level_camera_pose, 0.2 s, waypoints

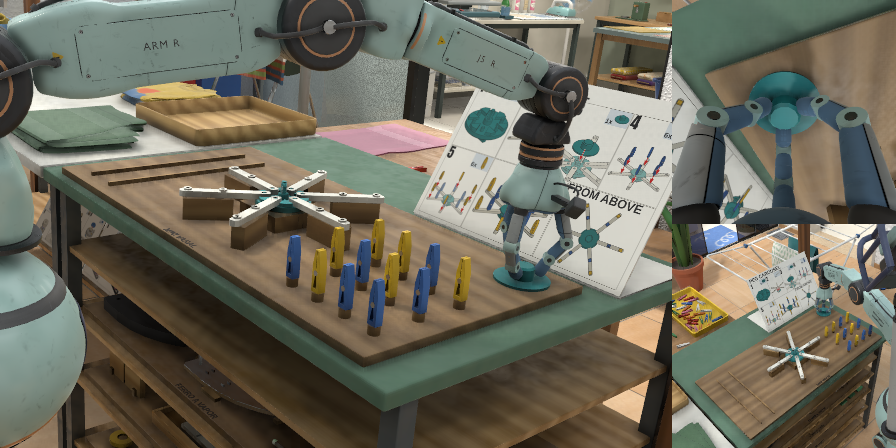R 303 424 1120, 1 100 0, -99 1 14, 27, tips 0 -22 146, 19 11 146, -18 10 146. Base. Camera 1302, 3 32 95, 100 -8 0
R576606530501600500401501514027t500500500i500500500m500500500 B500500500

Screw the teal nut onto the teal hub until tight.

R576606530501600500401501514012t500510496i487492494m514493493
